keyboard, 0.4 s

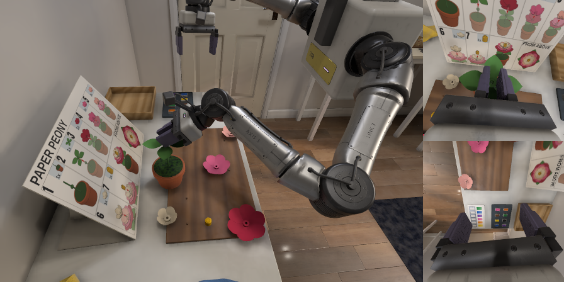R -35 285 722, -2 98 -20, -95 -8 -30, 94. L -111 425 469, -83 55 -10, -12 0 99, 17. Camera 1441, 3 68 73, 100 -4 0

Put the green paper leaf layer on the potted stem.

L> f18 x6
